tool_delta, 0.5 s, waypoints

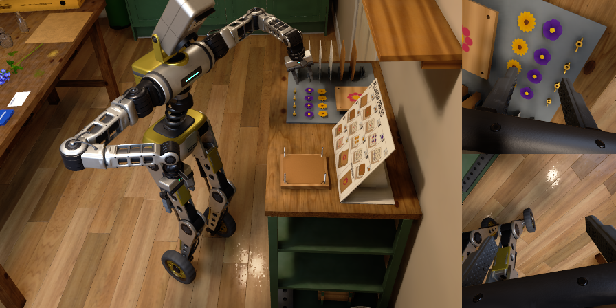R -261 1128 1050, 0 100 0, -59 0 -81, 110. L 232 1066 1648, 26 96 6, -97 26 2, 52. Base. Camera 1253, -5 67 74, 100 8 0

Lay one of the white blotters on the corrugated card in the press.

R500500500500500500500 L301490504471508512500 B500500500
